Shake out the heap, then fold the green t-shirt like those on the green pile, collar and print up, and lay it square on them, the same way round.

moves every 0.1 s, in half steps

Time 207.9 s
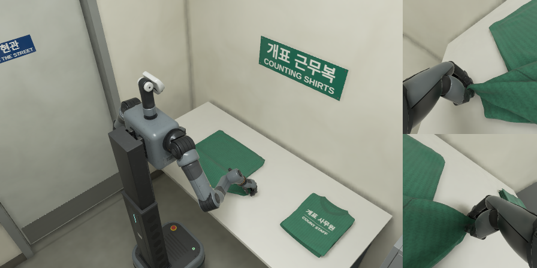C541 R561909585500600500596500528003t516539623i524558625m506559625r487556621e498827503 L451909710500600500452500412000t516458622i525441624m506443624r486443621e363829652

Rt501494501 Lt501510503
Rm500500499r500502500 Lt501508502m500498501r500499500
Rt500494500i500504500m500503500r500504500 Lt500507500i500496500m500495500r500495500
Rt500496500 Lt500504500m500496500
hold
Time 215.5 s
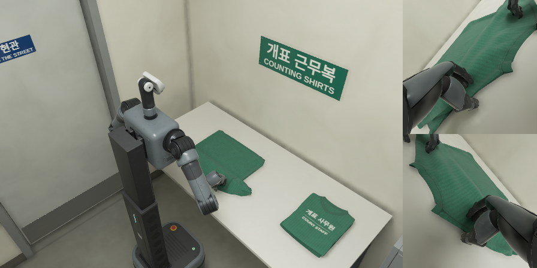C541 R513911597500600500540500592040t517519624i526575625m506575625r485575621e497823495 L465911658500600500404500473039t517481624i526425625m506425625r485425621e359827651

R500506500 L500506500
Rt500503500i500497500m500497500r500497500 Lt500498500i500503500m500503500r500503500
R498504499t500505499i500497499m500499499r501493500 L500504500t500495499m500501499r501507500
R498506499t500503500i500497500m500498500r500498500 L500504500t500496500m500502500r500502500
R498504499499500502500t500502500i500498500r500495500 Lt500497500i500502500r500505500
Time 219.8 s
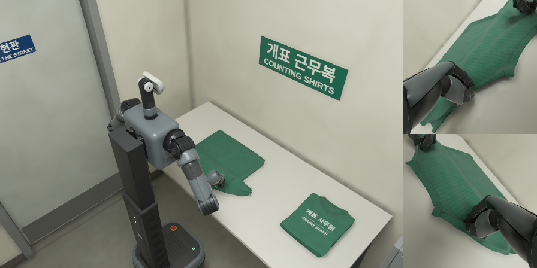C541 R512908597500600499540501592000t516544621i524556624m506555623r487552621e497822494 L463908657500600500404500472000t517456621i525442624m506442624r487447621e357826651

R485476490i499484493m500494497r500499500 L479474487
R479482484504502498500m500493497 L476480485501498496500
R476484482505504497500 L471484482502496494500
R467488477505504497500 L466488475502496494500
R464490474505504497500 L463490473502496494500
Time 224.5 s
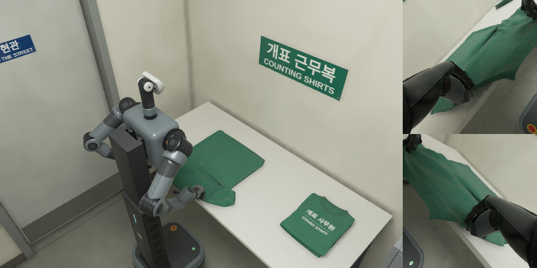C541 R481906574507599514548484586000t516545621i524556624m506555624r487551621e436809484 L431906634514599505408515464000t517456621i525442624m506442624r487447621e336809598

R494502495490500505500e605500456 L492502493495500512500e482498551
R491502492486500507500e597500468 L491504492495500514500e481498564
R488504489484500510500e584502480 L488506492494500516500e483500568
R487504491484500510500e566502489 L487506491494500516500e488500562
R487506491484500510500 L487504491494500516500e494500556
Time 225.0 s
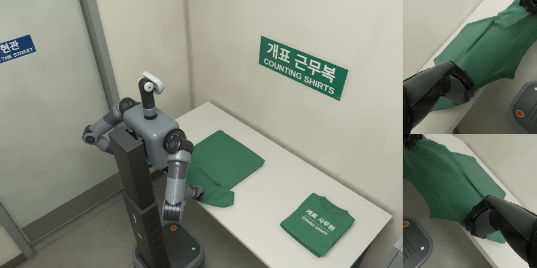C541 R479907572500600502549498587000t516545621i524556624m506555624r487551621e459809476 L428907631501600500407501464000t517456621i525442624m506442624r487447621e332809613

R487504491484498510500 L488504489494500516500e497500548
R488504489484498510500 L488504489494500516500e501502544
R488504492485500508500 L489504491495500514500e502504537
R490502494488500505500 L491504492495500514500e503506527
R491502495490500505500 L492504493496500510500e503504518
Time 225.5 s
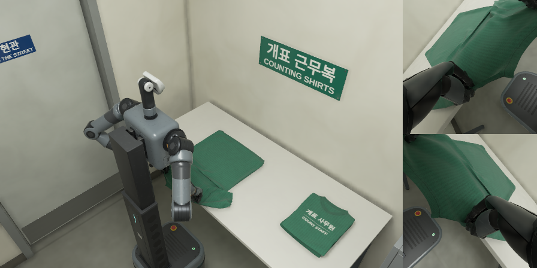C541 R475908569493599488548514587000t516545621i524556624m506555624r487551621e467811477 L424908628487599495408487464000t517456621i525442624m506442624r487447621e332809623

R494502495493500505500 L494502495498500506500
L497500497499500504500
hold
hold
hold
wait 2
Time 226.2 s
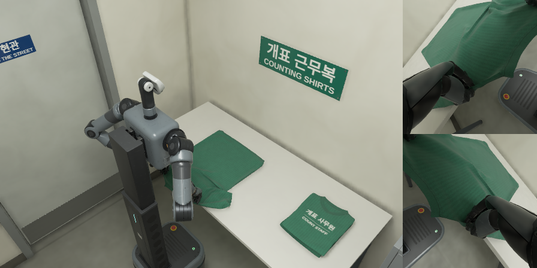C541 R474908568491598485548517586000t516545621i524556624m506555624r487551621e469811477 L423909628484599494408483464000t517456621i525442624m506442624r487447621e333810625

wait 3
Rt503513494i499489496m500496498r500502500 Lt502487495i499512496m500505498r500498500
Rt502499500i500497499m500501500r499506500 Lt501500500i500504499m500501500r500496500
Rt501491502i500503500m500503501r499507500 Lt500509502i500499500m500499500r499494500
Rt501489502m500504500r499506500 Lt500510502m500499500
Rt501490502i500503500m500503500 Lt500509502
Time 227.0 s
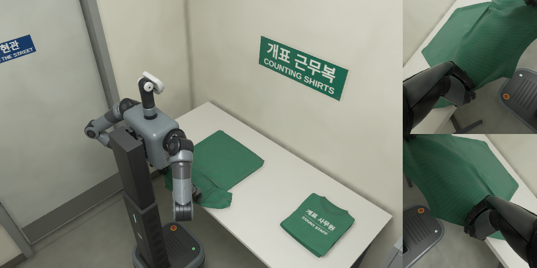C541 R474908568491598485548517586004t517538623i524558624m506558624r486558621e469811477 L423909628484599494408483464005t517463623i525442624m506441624r486441621e333809625

Ri500504500m500503500r500504500 Lt500507501i500496500m500497500r500496500
Rt500496500i500504500m500504500r500505500 Li500496500m500496500r500496500
hold
Rr500502500
Rt500497500i500503500m500503500r500503500 Lt500503500i500497500m500497500r500497500
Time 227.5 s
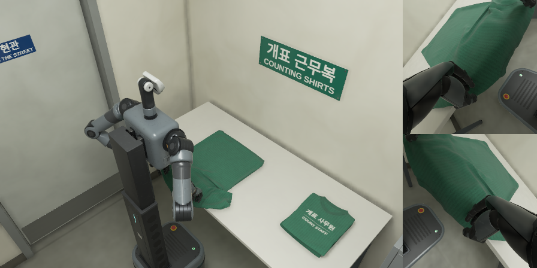C541 R474908568491598485548517586015t517531623i525562624m506563624r486563621e469811477 L423909628484599494408483464016t517469624i525437624m506437624r486437621e333809625

Rt500496500i500504500m500504500r500504500 Lt500504500i500496500m500496500r500496500
hold
hold
Rt500496500i500504500m500503500r500503500 Lt500503500i500497500m500497500r500497500
Rt500497500
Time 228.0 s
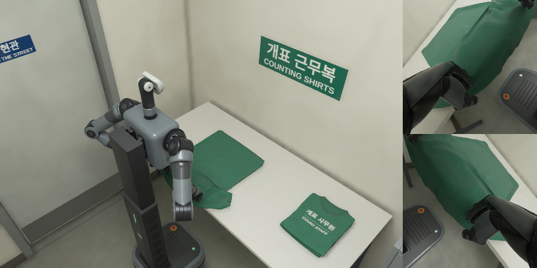C541 R474908568491598485548517586026t517526623i525568624m506568624r486568621e469811477 L423909628484599494408483464025t517474624i525432624m506432624r486432621e333810625

hold
hold
R498496499 L500496500
R498484499497498500500 L497484500500502500500
R498470496497496500500t500497500i500502500m500503500r500503500 L494470500499504502500t500503500i500497500m500497500r500497500
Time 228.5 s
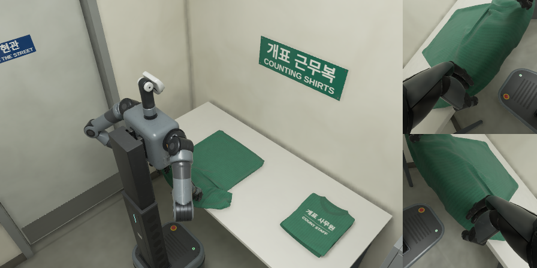C541 R474907568491598484547518586028t517525623i526570624m506569624r485569621e469811477 L423907628484599494408483465028t517475624i526431624m506431624r485431621e332809625

R502456494496496502500 L493454502499504504500
R507446492496496502500t500496500i500503500m500503500r500503500 L495444503498506506500t500503500
R514444499500494500500t500496500i500504500m500503500r500503500 L502444507499514502500t500504500i500497500m500497500r500497500
R524450506503496500500m500503500r500503500 L512450511500522497500i500497500m500497500
R542456519504496498500t500496500i500504500m500505500r500504500e544484499 L523456520500524494500t500505500i500495500m500495500r500495500
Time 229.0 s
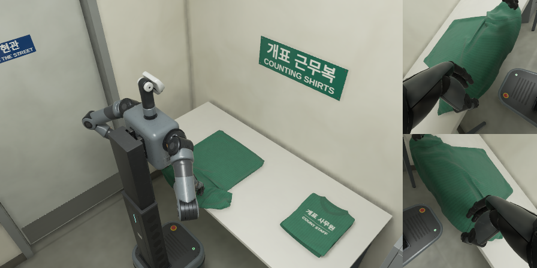C541 R477894567492598483544519588038t517520623i526574624m506574624r485574621e475803473 L423894629482598495405481475037t517480624i526427624m506426624r485426621e329801635

R559460530505498497500e551492505 L532458528500524494500t500503500i500497500m500497500r500497500
R571464541505498497500t500497500i500502500r500502500 L542462534500526494500t500503500i500497500m500497500r500497500
R580466549505498497500r500501500 L548466539500526494500
R584470556505498497500r500501500 L551470542501524493500
R586472557507496498500 L551472542501524493500
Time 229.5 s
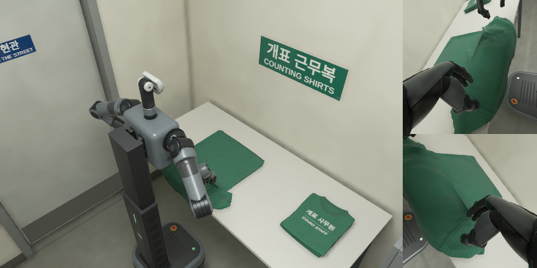C541 R498883580495599488542513590045t517516623i526577624m506578624r485577621e490804477 L435883639488599499401488500045t517484624i526422625m506422624r485422621e336797655

R584474556507496498500 L548474539501524493500
R581476553505498497500 L548476537501524493500
R576478550504498498500e557504535 L542478531500524494500
R572478548504498498500e555502535 L536478529500524497500
R569480545504498498500e549502535 L536478526498524499500
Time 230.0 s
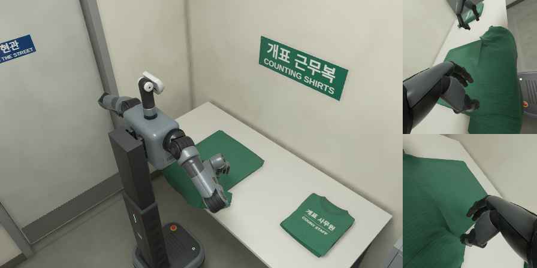C541 R519877594497600492540508591045t517516623i526577624m506578624r485578621e506806486 L447877648492600502403492523045t517484624i526422625m506422624r485422621e346793671

R567480545 L535480523497524497500
R568480547501498498500 L537480522497522497500
R568480547504496498500 L537480522498522499500
R568482547 L537480522500524497500
R570482548503498500500 L537482519498524496500
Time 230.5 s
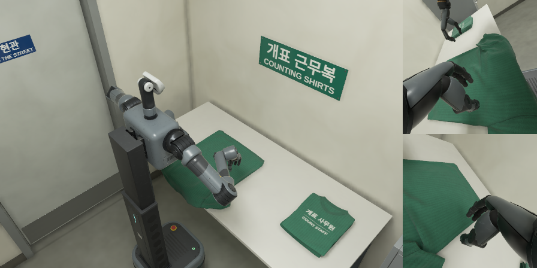C541 R537872606498600494538506592045t517516623i526577624m506578624r485578621e517807497 L456872653495600502410494544045t517484624i526422625m506422624r485422621e357788682

R568482549503498500500 L538482515497522497500
R568482549503498497500 L538482515498522499500
R568484549503498497500 L538484515498524499500
R568486549504498498500 L538484515498524499500
R568488549503498500500 L538486512498522499500
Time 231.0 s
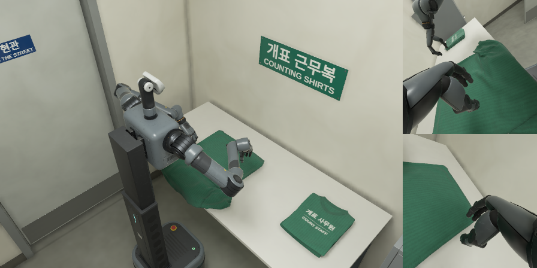C541 R554868618499600496536504593045t517516623i526577624m506578624r485578621e526808510 L466868657497600502421496561045t517484624i526422625m506422624r485422621e368787688

R568488549503498500500 L536488510498522499500
R568490549504498498500 L537488509497522497500
R568492549503496497500 L537488509497524497500
R567492551 L536492508500524497500
R567492551501498498500 L534494506500522497500
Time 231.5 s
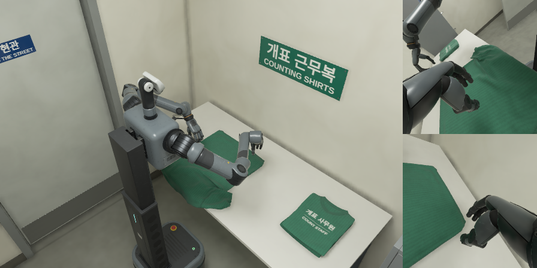C541 R573865632499600498534502594045t517516623i526577624m506578624r485578621e533807527 L476865659499600501436499577045t517484624i526422625m506422624r485422621e379791692

R560496547504498498500 L530496505498520499500
R552498541 L527496503498518499500
R539498529 L520496502498514499500
R525498520 L513498501500508500500
R512498511
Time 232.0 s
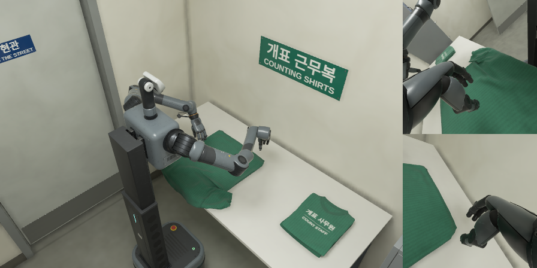C541 R586865642500600500533501595045t517516623i526577624m506578624r485578621e535806541 L482864660500600500448500586045t517484624i526422625m506422624r485422621e387794693

R503498503
hold
hold
hold
hold
R500504500 L500504500
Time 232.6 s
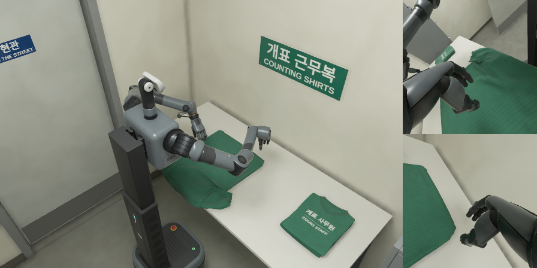C541 R586864642500600500533500594045t517516623i526577624m506578624r485578621e535806542 L482864660500600500448500585045t517484624i526422625m506422624r485422621e387794693

R500516500e503510500 L500516500e502510501
R500530500500498500500e503526500 L500530500e502526501
R500544500e500540500 L500542500e500542500
R500552500e499546502 L501552498e501548498
R500554500e499546502 L500552500e501548498
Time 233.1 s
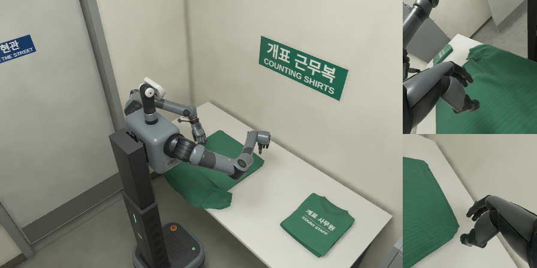C541 R586875642500600500532500595045t517516623i526577624m506578624r485578621e535814542 L482875660500600500448500585045t517484624i526422625m506422624r485422621e387802693

R500544500e500544500 L500544500e500544500
R500540500e500544500 L500542500e500542500
R498540499e498544499 L500542500e500542500
R500542500e500542500 L500540500e500542500
R500542500e500542500 L500540500e500542500
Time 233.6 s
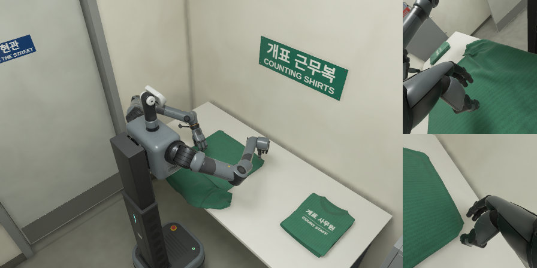C541 R586887642500600500532500595045t517516623i526577624m506578624r485578621e535825542 L482886660500600500448500585045t517484624i526422625m506422624r485422621e387814693

R500540500e501540498 L500540500e499540502
R500530500e503538497 L498532499e499536502
R500514500e503524497 L498516499e499522502
hold
hold
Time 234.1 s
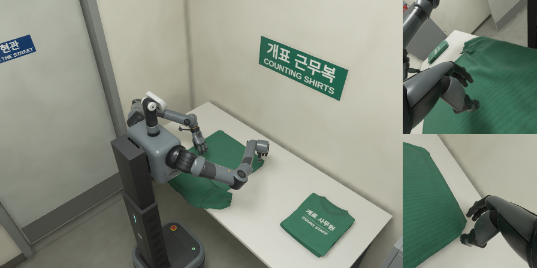C541 R586892642500600500532500595045t517516623i526577624m506578624r485578621e536833542 L482892660500600500448500585045t517484624i526422625m506422624r485422621e387821693

hold
hold
hold
B506500500
B517500500
B527500500
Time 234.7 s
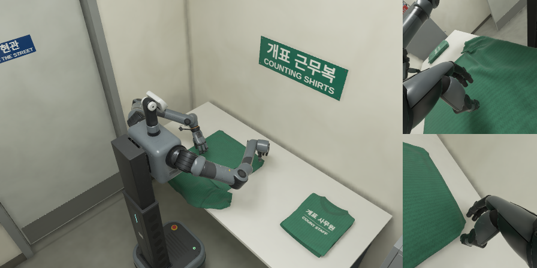C541 R587891643501600500532500595045t517516623i526577624m506578624r485578621e538833544 L484891661500600500448500585045t517484624i526422625m506422624r485422621e390821695

B526500500
B516500501
hold
hold
hold
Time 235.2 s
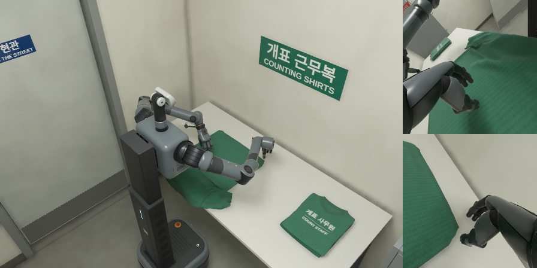C541 R594892650500600499532501595045t517516623i526577624m506578624r485578621e543833548 L490892667500600500448500585045t517484624i526422625m506422624r485422621e395821700

hold
hold
hold
hold
hold
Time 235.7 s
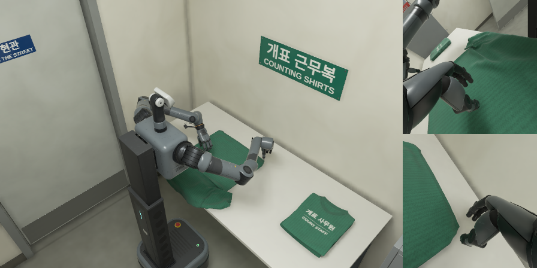C541 R594892650500600499532501595045t517516623i526577624m506578624r485578621e543833549 L490892667500600500448500585045t517484624i526422625m506422624r485422621e395821700

hold
R498500499500502500500 L500496506500496500500
L505496515500490500500
R500504503500504500500 L506492524500482500500
R499500502500506500500 L506488529500476500500
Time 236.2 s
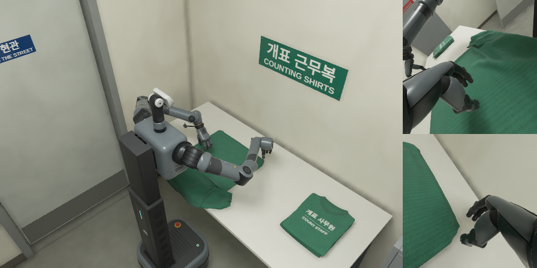C541 R594892649500600500534500594045t517516623i526577624m506578624r485578621e543833548 L491891669500600500442500581045t517484624i526422625m506422624r485422621e393820700

R496500502500508500500 L508486534500472500500
R496502502500510500500 L509488538500470500500
R497504503500510500500 L513490543500468500500
R499504504500508500500 L514492544500466500500
R497504503500508500500 L515492543501466498500
